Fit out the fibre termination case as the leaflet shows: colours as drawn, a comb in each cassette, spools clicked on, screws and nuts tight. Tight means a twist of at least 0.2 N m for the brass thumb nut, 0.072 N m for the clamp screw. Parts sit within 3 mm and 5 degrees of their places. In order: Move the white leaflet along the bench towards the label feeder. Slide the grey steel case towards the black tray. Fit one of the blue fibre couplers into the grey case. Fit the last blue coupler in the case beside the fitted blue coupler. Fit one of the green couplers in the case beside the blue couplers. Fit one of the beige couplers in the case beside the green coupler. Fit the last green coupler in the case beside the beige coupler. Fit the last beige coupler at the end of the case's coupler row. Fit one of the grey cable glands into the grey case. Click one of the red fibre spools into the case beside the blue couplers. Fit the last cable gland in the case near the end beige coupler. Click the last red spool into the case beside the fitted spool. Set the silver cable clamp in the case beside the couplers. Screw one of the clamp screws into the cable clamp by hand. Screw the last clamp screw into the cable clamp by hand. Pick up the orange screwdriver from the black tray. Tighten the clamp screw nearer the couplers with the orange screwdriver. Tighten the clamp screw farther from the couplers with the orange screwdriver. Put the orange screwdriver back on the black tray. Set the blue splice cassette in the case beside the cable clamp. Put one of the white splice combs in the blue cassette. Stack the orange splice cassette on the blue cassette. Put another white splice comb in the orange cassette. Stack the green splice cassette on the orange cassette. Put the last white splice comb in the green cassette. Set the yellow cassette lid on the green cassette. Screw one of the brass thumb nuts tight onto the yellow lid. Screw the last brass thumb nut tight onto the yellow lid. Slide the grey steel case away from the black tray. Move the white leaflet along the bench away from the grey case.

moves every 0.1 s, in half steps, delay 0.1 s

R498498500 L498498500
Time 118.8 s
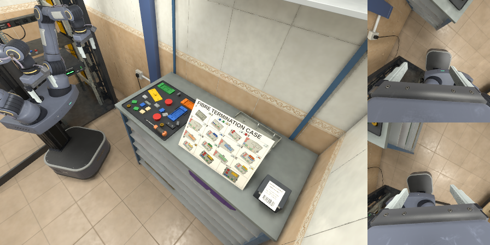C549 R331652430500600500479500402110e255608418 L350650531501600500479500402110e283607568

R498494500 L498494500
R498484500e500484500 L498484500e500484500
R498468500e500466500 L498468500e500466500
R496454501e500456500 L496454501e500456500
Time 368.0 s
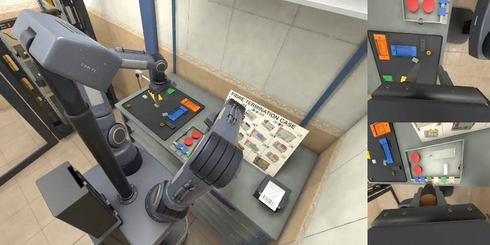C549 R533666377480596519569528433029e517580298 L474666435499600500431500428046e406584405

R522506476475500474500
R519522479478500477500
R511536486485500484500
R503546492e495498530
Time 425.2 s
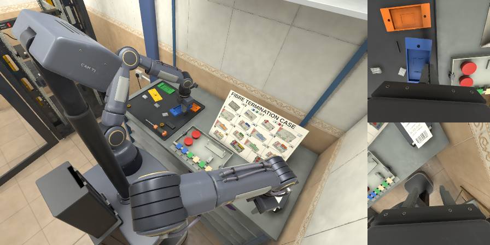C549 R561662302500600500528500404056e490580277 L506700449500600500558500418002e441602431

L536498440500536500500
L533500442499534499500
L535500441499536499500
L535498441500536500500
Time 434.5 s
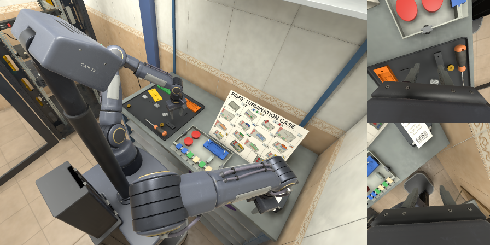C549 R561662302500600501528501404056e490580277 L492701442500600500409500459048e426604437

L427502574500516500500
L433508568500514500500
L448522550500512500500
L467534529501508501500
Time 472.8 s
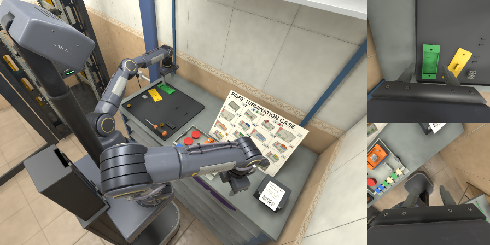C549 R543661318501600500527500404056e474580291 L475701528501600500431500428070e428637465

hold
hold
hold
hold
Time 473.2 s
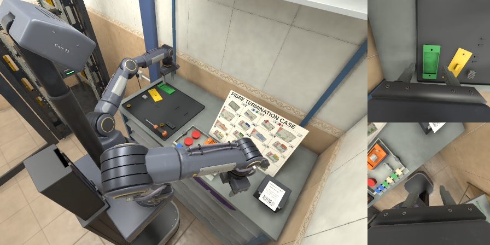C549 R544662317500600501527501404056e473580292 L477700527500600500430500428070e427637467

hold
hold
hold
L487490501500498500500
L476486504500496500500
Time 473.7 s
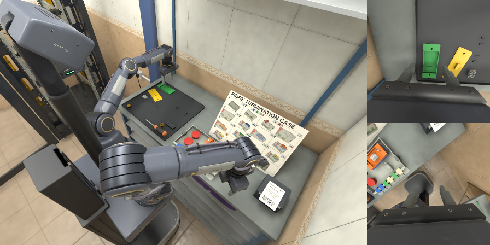C549 R544662317500600500527500404056e473580292 L476700528500600500430500428070e427637467

L473496504500496500500
L482508501
L490508498
L496502499
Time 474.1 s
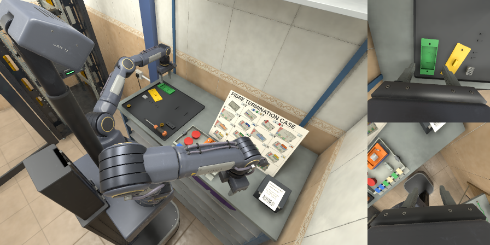C549 R544662317500600500527500404056e473580292 L472700529500600500432500427070e423635467

hold
hold
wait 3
L500524500
L501550501
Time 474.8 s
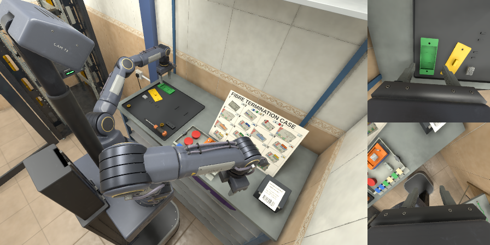C549 R544662317500600500527500404056e473580292 L471701529500600500432500427070e423635467

L500558500
L501550499
L500542497
L499534499
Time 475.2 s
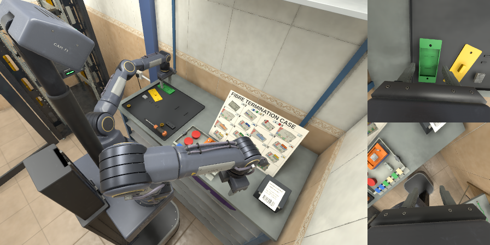C549 R544662317500600500527500404056e473580292 L472713529500600500432500427070e424641469

L499528499
L499526499501498501483
L499514499501500501500
hold
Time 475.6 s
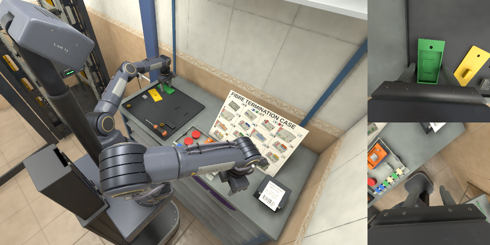C549 R544662317500600500527500404056e473580292 L472719529499600500433500426070e424644469

L499498499
hold
hold
L499498499500500500496
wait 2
L499474499
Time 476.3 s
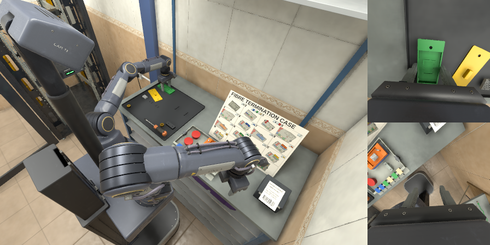C549 R544662317500600500527500404056e473580292 L472720529499600500432500427057e424644469

L500446497
L504418490
L510410476
L526426447
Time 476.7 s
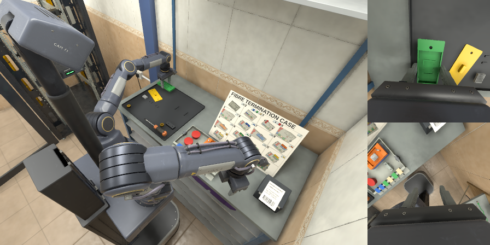C549 R544662317500600500527500404056e473580292 L472710529499600500432500427057e424639468

L539458417e482444484
L545480403
L548486400
L546490401
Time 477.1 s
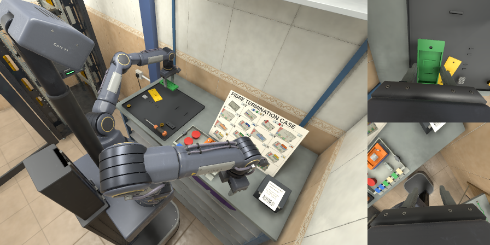C549 R544662317500600500527500404056e473580292 L480699513499600501432500427057e420626464

L546492401
L549492399
L548490403
L548490403
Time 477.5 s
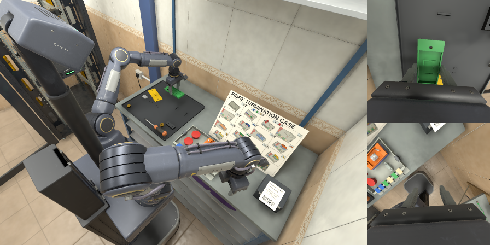C549 R544662317500600500527500404056e473580292 L490698492499600501432500427057e423618459

L546492401
L545492403e528488480
L548492400e534492481
L546492401
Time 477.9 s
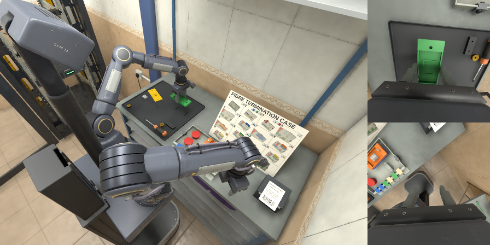C549 R544662317500600500527500404056e473580292 L501696471500600500432500427057e429613455

L548490400
L545490403
L545492403
L549494404
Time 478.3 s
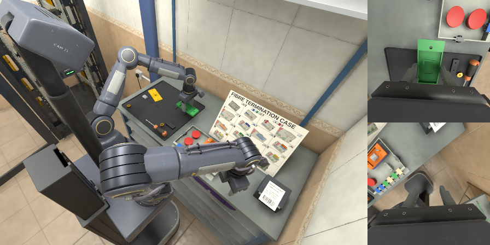C549 R544662317500600500527500404056e473580292 L512694449499600500432500427057e438611449

L552496404
L555502404e561514462
L556506411e561520462
L559508411e566524455
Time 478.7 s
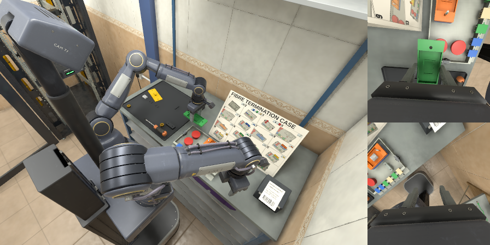C549 R544662317500600501527500404056e473580292 L523694428499600500432500427057e450612440

L563512410e568528447
L564514414501498499500e570534443
L564516417
L562516420
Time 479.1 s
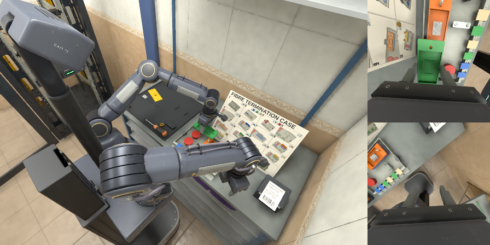C549 R544662317500600501527500404056e473580292 L537697409499600500433500426057e465618429

L557518427
L542518445
L523518466
L509510486
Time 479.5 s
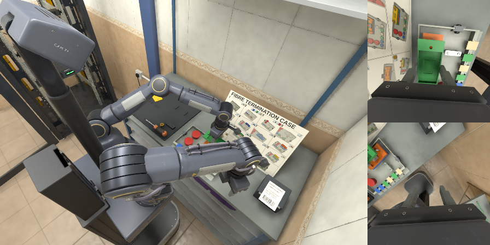C549 R544662317500600501527500404056e473580292 L550701394499600500433500426057e477627416

L501502496
hold
hold
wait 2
L496498501
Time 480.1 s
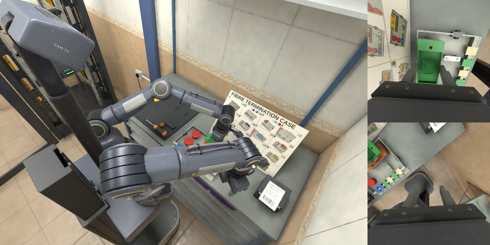C549 R544662317500600501527501404056e473580292 L552703392500600500433500426057e478628414

L494498503
hold
hold
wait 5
L496500499497502500500
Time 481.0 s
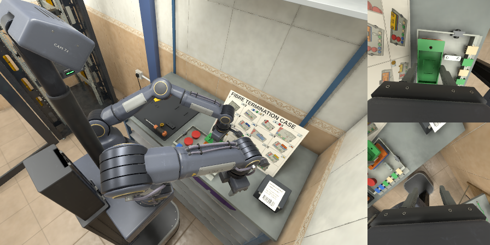C549 R544662317500600501527501404056e473580292 L551703392500600500433500426057e478628414

L496502496
L496504496497500500500
L496506496
L496508499499500499500
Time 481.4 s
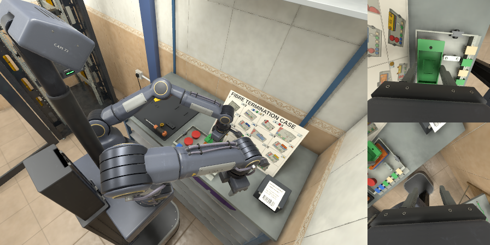C549 R544662317500600501527501404056e473580292 L551704392500600498432499426057e478629415

L497510500
L497510500
L497510500
L497508500
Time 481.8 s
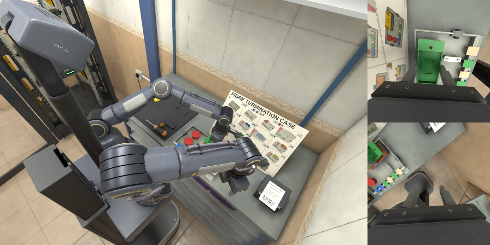C549 R544662317500600501527501404056e473580292 L551706391500600498432499426057e478629415

L497508500
L497510500
L497510500
L497508500
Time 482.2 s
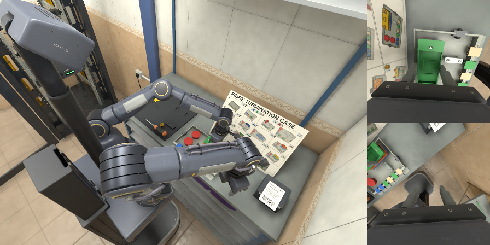C549 R544662317500600501527501404056e473580292 L551709391500600498432499426057e478630415

L499508501
L499510501
L497506500
L497502500
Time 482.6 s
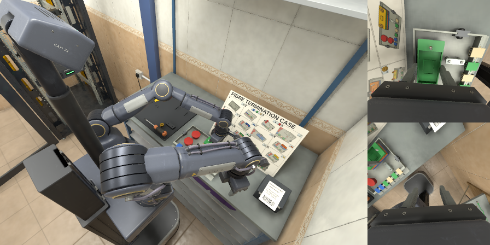C549 R544662317500600501527501404056e473580292 L551711392500600498432499426057e479631415

hold
hold
L497500500499502499510
L497500500499502499509
hold
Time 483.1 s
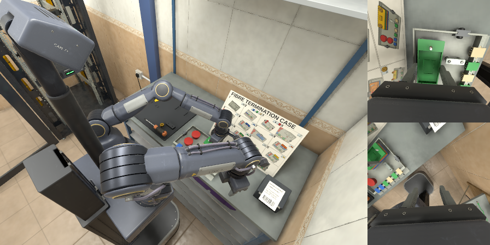C549 R544662317500600501527501404056e473580292 L551711392500600499432499427057e479631415

hold
hold
hold
L497496500500500500500
L497498500
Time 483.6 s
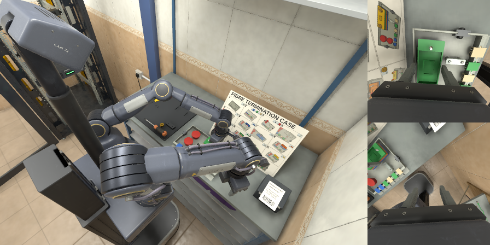C549 R544662317500600501527501404056e473580292 L551711392500600498432499427066e479632416

hold
hold
hold
L497472500
L493448504500498500482
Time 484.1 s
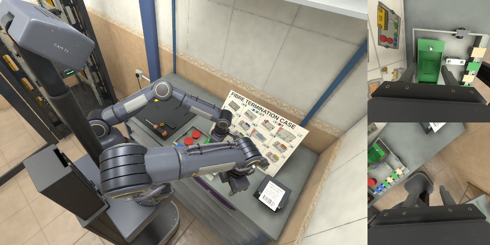C549 R544662317500600501527501404056e473580292 L551711392500600498432499427066e479632416

L469448528500488500500
L439466555500478500500e450452560
L421482574500472500500
L419494577500470500500
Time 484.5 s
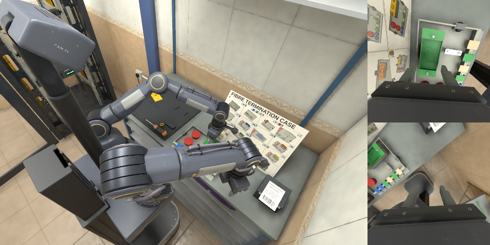C549 R544662317500600501527501404056e473580292 L545702398501600498438499421058e472623422

L419496577500468500500
L417498578500468503500
L414498578500468503500
L416498580500468500500
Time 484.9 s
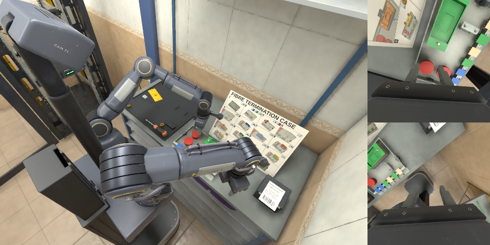C549 R544662317500600501527501404056e473580292 L527701414501600498458499409048e457613434

L417498578500468500500e426472539
L419498577501470501500e429478533
L419498577501470501500
L416498577500468500500
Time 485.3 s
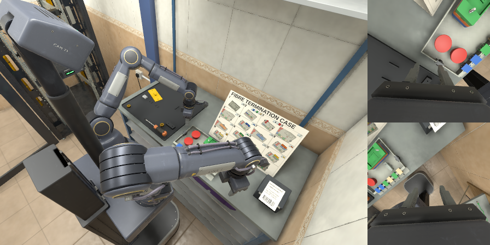C549 R544662317500600501527501404056e473580292 L509701431501600499481499402048e441606442

L416498577500468500500
L416500580501468501500
L419500577500468503500
L419498577499468501500
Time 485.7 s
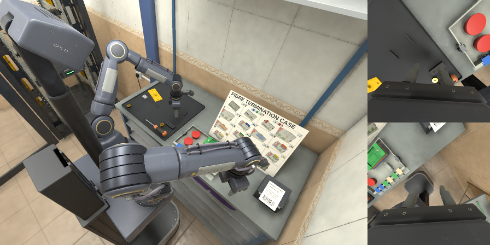C549 R544662317500600501527501404056e473580292 L494701446501600499502499400048e425601445

L419498577500470500500
L417498578501468501500
L417498576501468501500
L417498576500468500500e450498504
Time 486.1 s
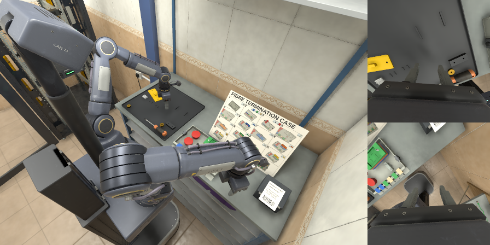C549 R544662317500600501527501404056e473580292 L476701463501600499526499403048e413599446

L417500578500468500500e453502507
L417500578501470501500e460504505
L419500577501470501500
L419498574501468501500
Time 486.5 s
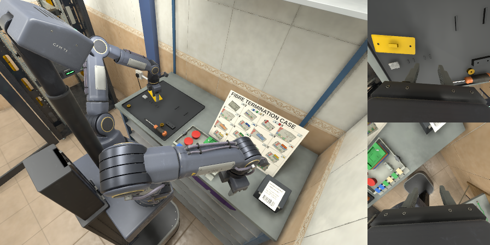C549 R544662317500600501527500404056e473580292 L456702483500600499551499414048e403599447

L419500574501468501500
L426506570501472499500
L441520555501478499500
L463534534501486501500
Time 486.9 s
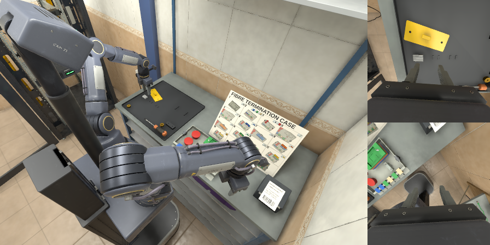C549 R544662317500600501527500404056e473580292 L439702499500600500569499427048e397601449

L481540515501494501500
L493540504
L499524499500498500500
hold
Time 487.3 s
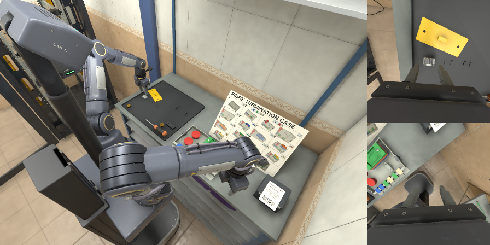C549 R544662317500600500527500404056e473580292 L434709504500600500573500432048e397606453

hold
L499496499
hold
L500498497
hold
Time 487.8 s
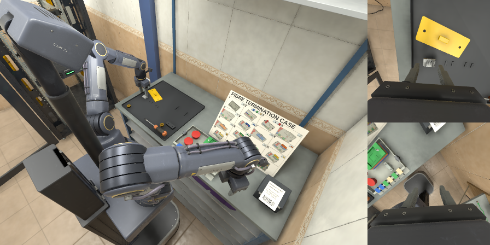C549 R544662317500600500527500404056e473580292 L434711504500600500574500433048e397606453

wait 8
L500498497
hold
hold
hold
L499516499
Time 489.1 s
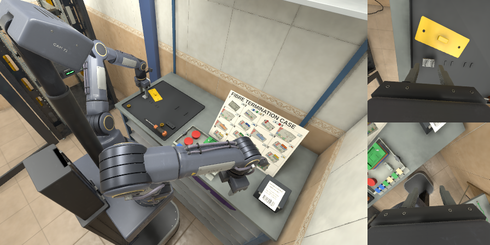C549 R544662317500600500527500404056e473580292 L434711503500600500574500433048e398606453

L500530500500502500500
L500534500
L499526499503502500483
L499514499
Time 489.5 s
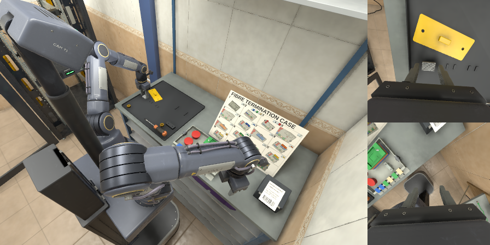C549 R544662317500600500527500404056e473580292 L435718504500600500573500432048e399609455

L500504497500500500500
hold
hold
hold
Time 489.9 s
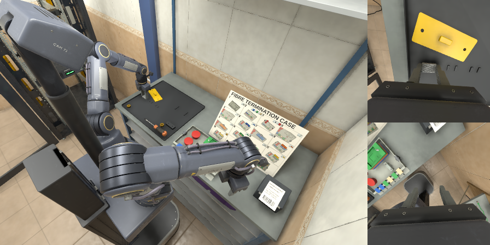C549 R544662317500600500527500404056e473580292 L435719504500600500573500432036e399610456

hold
L499498499500500500495
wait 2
L499472499
L501444496
L511420486
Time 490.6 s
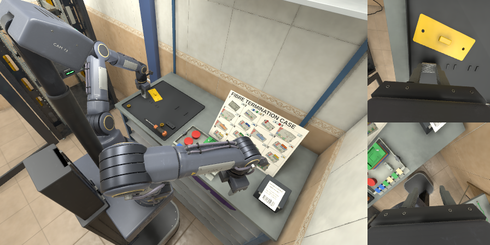C549 R544662317500600500527500404056e473580292 L434717504500600500573500432035e399609455

L526418472
L550438451e505466468
L567472431e516478479
L579492420
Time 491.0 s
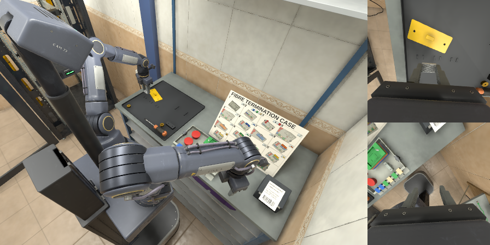C549 R544662317500600500527500404056e473580292 L442701496500600500573500432035e398600448

L580498419
L579498420
L580498419
L577500422
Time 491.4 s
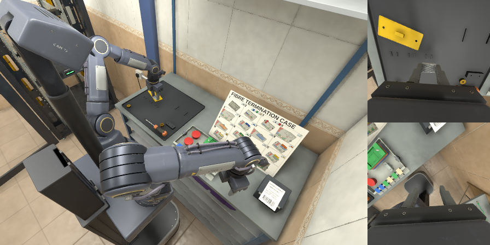C549 R544662317500600500527500404056e473580292 L458701481500600500573500432035e405597445

L580500419
L580498419
L579498420e550504493
L579500420e555508493
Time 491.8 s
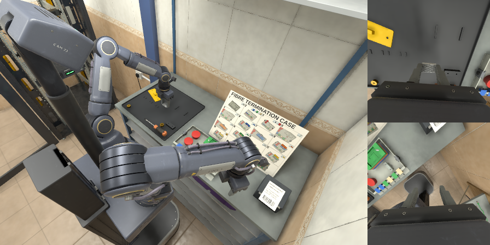C549 R544662317500600500527500404056e473580292 L478701462500600500573500432035e416596443

L577500422e560508489
L577498422e562510484
L577498422e565512481
L577500422e568514478
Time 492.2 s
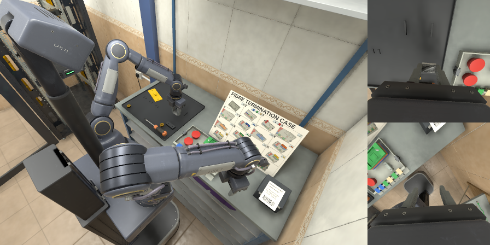C549 R544662317500600500527500404056e473580292 L495701445500600500573500432035e429598440

L579498423501500499500e568516475
L579498420
L577500422
L577500422
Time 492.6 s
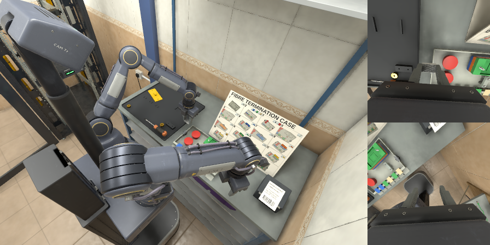C549 R544662317500600500527500404056e473580292 L513701428500600501573500432035e444602435

L577498422
L576498423
L577500422
L577500422
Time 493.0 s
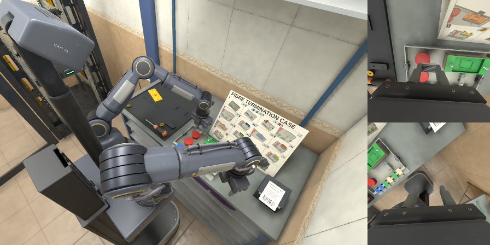C549 R544662317500600501527500404056e473580292 L530701411500600500573500432035e459607425

L576500423
L567504431e556552448
L559510440e550554454
L539522462
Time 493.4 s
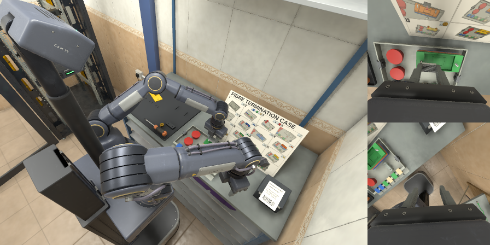C549 R544662317500600501527500404056e473580292 L546702395500600500573501432035e473617413

L520528480
L506520494
L499506499
hold
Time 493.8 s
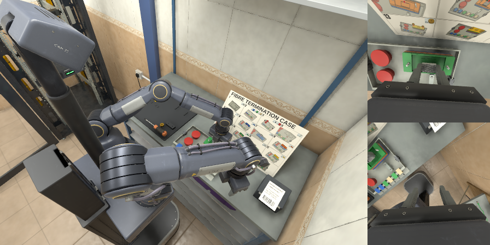C549 R544662317500600501527500404056e473580292 L551706391500600500573500432035e478624408

hold
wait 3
L496496501
hold
hold
